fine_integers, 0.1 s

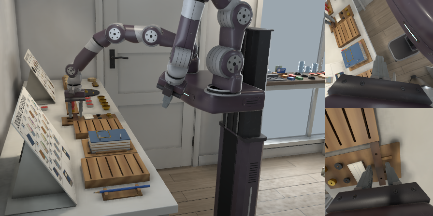R 541 -396 896, 0 0 -100, 100 -3 0, 38. L 242 96 1072, 3 -52 -85, -77 54 -36, 0. Base. Camera 645 1284 1426, -30 -91 -28, -95 30 3
54051,-39573,89582,-22536,-21864,-31,3805,24206,9619,107239,12093,-25684,7450,0,0,0,0

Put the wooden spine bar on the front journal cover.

54049,-39603,89180,-22544,-21871,-40,3805,24197,9610,107239,12088,-25690,7479,25,-1,-3,-1
